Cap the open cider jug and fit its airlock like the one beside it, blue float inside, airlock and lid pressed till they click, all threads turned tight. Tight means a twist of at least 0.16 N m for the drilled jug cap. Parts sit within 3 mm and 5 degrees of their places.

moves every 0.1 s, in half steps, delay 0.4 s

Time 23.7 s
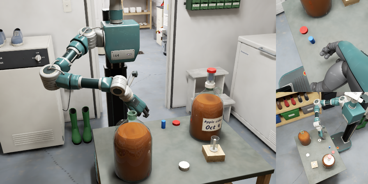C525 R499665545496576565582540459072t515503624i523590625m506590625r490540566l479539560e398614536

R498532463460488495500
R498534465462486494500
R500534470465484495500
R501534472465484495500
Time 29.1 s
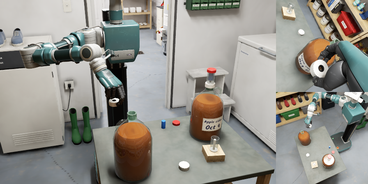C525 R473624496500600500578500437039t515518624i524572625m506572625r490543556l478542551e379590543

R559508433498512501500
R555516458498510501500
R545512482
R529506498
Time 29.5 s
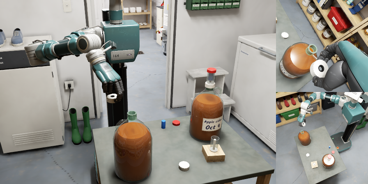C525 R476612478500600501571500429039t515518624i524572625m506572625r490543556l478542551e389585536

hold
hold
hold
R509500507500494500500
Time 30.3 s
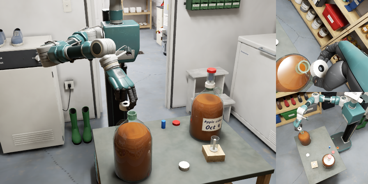C525 R488615468500600500566500425039t515518624i524572625m506572625r490543556l478542551e403584530

R515528514500486500500
R507532508
R503528503
R501524504
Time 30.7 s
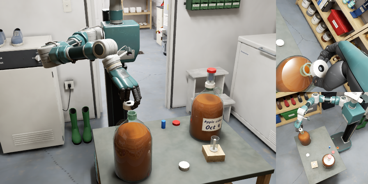C525 R491616471500600499574500433039t515518624i524572625m506572625r490543556l478542551e404585529

R501520502
R501516502
R501516502
R501510502
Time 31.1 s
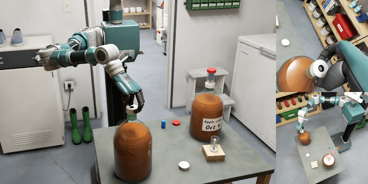C525 R493621472500600500578500438039t515518624i524572625m506572625r490543556l478542551e404588529

hold
hold
R500510500500534500500t501519496i499491498m499492498
R499510498502568499500t501522496i499490498m499491498
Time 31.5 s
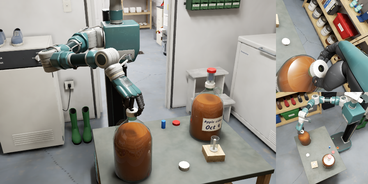C525 R493624472500600499578499438039t516518624i524571625m506571625r490543556l478542551e404590529

R497508499503596501500t501522495i499490498
R497508499501606502500
R498508501499614503500
R496508501499618503500
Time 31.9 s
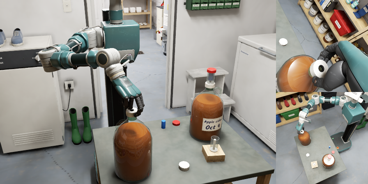C525 R493625472501600499569499428038t516518624i524571625m506571624r490543556l478542551e404590529

R496508501501622502500
R496508501501622502500
R496508506501620502500e611474497
R496508506501620502500e615452507
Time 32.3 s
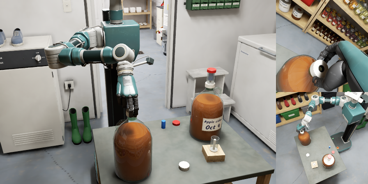C525 R493625472501600500505500400038t516518624i524570625m506571625r490543556l478542551e411586527

R496508508501618502500e620446516
R498506507501616502500e626462526
R498504507501596502500
R498504507501572502500e594502527
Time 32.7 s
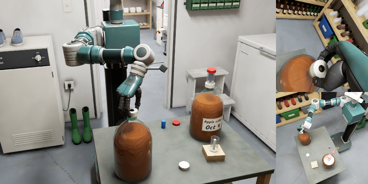C525 R493625472501600500431501428038t515518624i524570625m506571625r490543556l478542551e431583525

R498508507503556501500e588510533
R500504506500544500500e579512532
hold
R500504506500508500500
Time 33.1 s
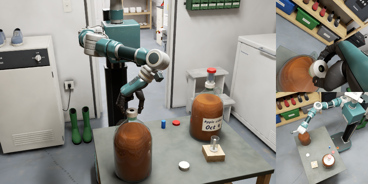C525 R492625472500600500400500491038t515518624i524570625m506571625r490543556l478542551e453574529

hold
hold
R499500504t501518497i499492498m500494498
R499496503500498500500t500507499i499497499m500497499
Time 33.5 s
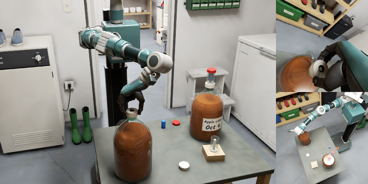C525 R492625472500600500401500515038t515518624i524570625m506571625r490543556l478542551e466575534

R499498503500484500500t500499500i500501500m500501500
R499498503500466500500i500501500
R499498503499454498500t500498500i500501500m500501500
R501498502499440498500t500498500i500502500m500502500e430464482
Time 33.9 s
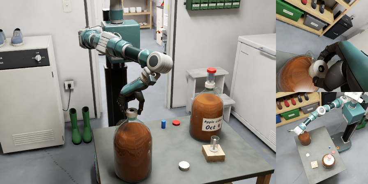C525 R492625472500600500401500515038t515518624i524570625m506571625r490543556l478542551e467576535

R501496502500420500500t500496500i500506500m500506500r500499501l500500501
R501498502500400500500i500506500m500506500r500498504
R501498502500390500500t500499500r500499503l501497503e392472489
R503500503500384500500t500502500i500502500r500499506l500499503
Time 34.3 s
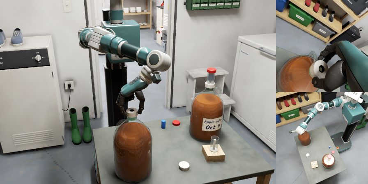C525 R492625472500600500400500491042t515515624i524572625m506573625r490543556l478542551e459570532

R505500502499384498500m501501500r500499505l501498506
R505500502499382498500r500500504
R503498503500382500500r500500502l501499504
R504500505500384500500r500500502
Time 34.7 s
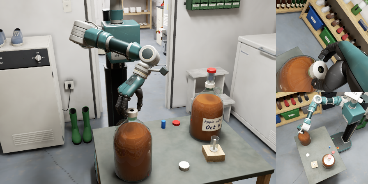C525 R492625472500600500428500430051t515512624i524578625m506579625r490541559l478540554e440562530

R504502505500392500500
R505502502501400497500
R503500503501406497500
R503500503499412498500
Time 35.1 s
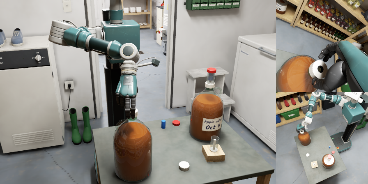C525 R493625472499600500502500400050t516514624i524579625m507579625r490541564l479539559e419561530

R503500503499440498500
R503500501500472500500
hold
hold
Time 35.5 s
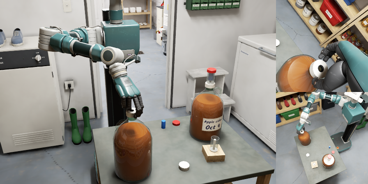C525 R493625472500600500565500424050t516514624i524579625m507579625r490541565l479539560e405568531

hold
hold
Rt500502500i500499500m500498500
R499500504t500505500i500495500m500495500
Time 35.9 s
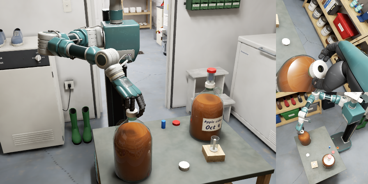C525 R493625472500600500578500438050t515514624i524579625m507579625r490541565l479539560e404572531

hold
Rt499500500i500496500m500495500
Ri500496500m500495500
R503500503500506500500i500496500m500495500
R501500502500534500500t500499500i500496500m499500500
R501500502500564500500t501506500i500499500m500498499
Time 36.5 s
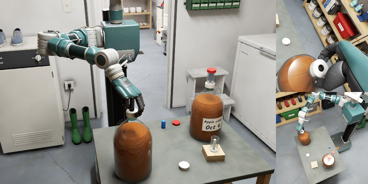C525 R493625472500600500578500437043t515517624i524574625m507575625r490541565l479539560e403572531

R499500503500588500500t501514498i499496499m500495498r500500498l500501498e530474496
R499498503500598500500t502522496i499492498m500490497r500500497l501500497
R500498500500606500500t501517497m499491497l501500497
R500498500498614501500t501513498i499493499m499492498r500500497l501500497
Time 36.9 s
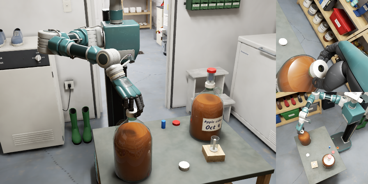C525 R493625472500600500568500427042t515515624i524572625m506572625r490541565l479539560e404571531

R498498501498618501500r500500497
R498498501501620502500t501517497m500492498l500500498
R498498501501618502500t501519496i499492498m500491497r500500497l500500498e618498499
R499498503500618500500t501521495l500500498
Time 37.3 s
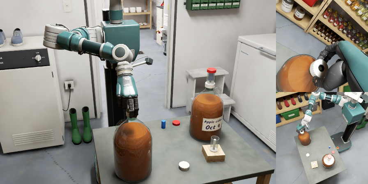C525 R493625472501600500508500400038t515518624i524571625m506572625r490541563l479539557e412565530

R497498503500618500500r500501497l500501498
R497498503500616500500m500491497
R499498504500598500500l500501499
R499498504500572500500e584548516
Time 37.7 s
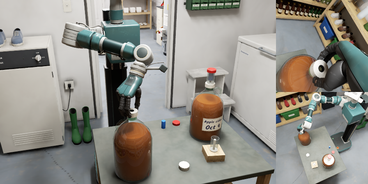C525 R492625472500600500433500425038t514517624i524570625m506571625r490540559l479539554e432564529

R498500505502552499500t505521496r499501499l500501499
R498502505503544501500t505516498i499495499m500492498
R499498504500532500500r500501499l500501499
Rt503519497i499494499r500501499
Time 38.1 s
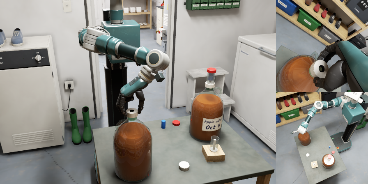C525 R492625472500600499401500488038t513518624i524570625m506571625r490541557l479540552e453570530

Rt502515497
R497498503t503517496i499492498m499490496
Rt503520496i499491498m499489496
hold
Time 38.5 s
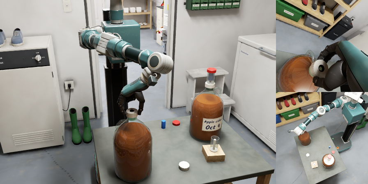C525 R492625472500600500401500515038t515519624i524571625m506572626r490542556l478541551e467576535

Rt502513498i499495499m500493498
Rt501503500i500499500m500499500
R499498503500496500500t500499500i500501500m500501500e503494503
R499498503500480500500t500499500i500502500m500501500e472476493
R499500503500462500500t500498500i500502500m500502500
R498500505500450500500t500498500i500502500m500502500e426474477
R499498504500434500500t500496500i500505500m501506500r500499502l500499501
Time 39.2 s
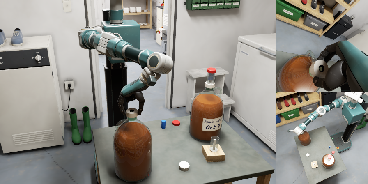C525 R492625472500600500401500515039t514518624i524571625m505572625r490543556l478542551e467576535

R501498502499412498500t501497500i500505500r500497503l501497503
R501498502499396498500t501499500i500504500r500498506l501498505e398460487
R501498504500388500500t501501500r500499504
R503500503500384500500t500502500r500500503l500500502
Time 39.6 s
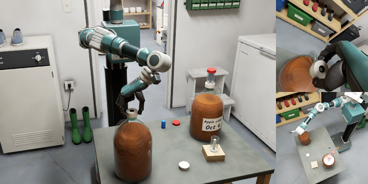C525 R492625472499600500400499493044t514515624i524574625m505574625r490543556l478542551e458570532

R505500502500382500500r500500502l500500502
R505500502502382499500r500500502
R505500502500382500500r500500502
R503500503499388498500r500500502l501500502
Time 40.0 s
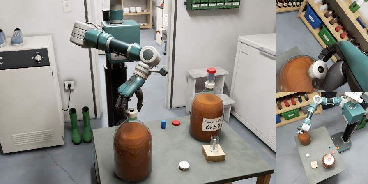C525 R492625472500600500426500433051t515513624i524579625m506579625r490540561l479539555e438563529

R504502505499394498500r500500502
R504500505502400499500r500500502
R503500503502406499500l500500501
R503500501499420498500
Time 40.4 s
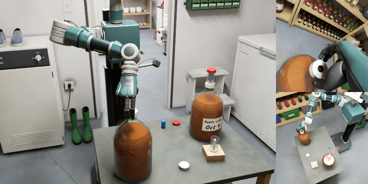C525 R493625472499600500498500400050t515514624i524579625m506579625r490540563l478539557e417562530

R503500501499450498500
R501500504
hold
hold
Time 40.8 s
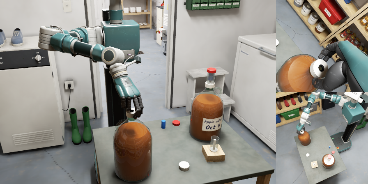C525 R493625472499600500563501422050t515514624i524579625m506579625r490540566l479539559e405568531

Rm500499500
Rt500505500i500495500m500495500
hold
Rt500505500i500495500m500495500
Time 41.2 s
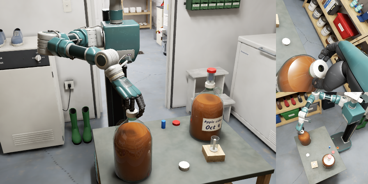C525 R493625472500600500578500438050t515514624i524579625m506579625r490540566l479539559e403572531

Rt500499500i500495500m500495500
Rt500499500i500495500m500495500
R503500503500506500500t500501500i499500500m500499500
R501500504500534500500t501511498i499498499m500497498r500500499l500500499
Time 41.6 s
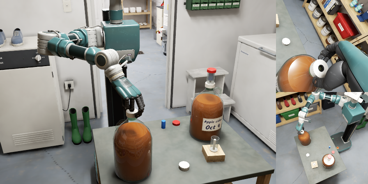C525 R493625472500600500578500437043t515517625i524575625m506575625r490540566l479539559e403572531

R499500503501564502500t502520497i499494499m500494498r500500497l501500497
R501498502501586502500t503523495i499490498m500491497e527478497
R502498499500598500500m500490497r500500497l501501497
R502500499498608501500t502522495i499487498m499488497r500500497l501501497
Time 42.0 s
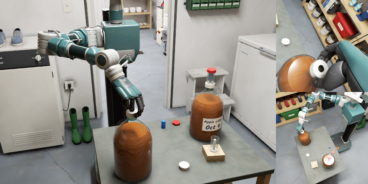C525 R493625472500600500576500435041t515516625i524572625m506572626r490540566l479539559e403572531

R499498498498614501500
R500498500498618501500i499489498r500500497l500500498
R498500501500620500500
R498500501501620502500r500501497l500500498e618502497
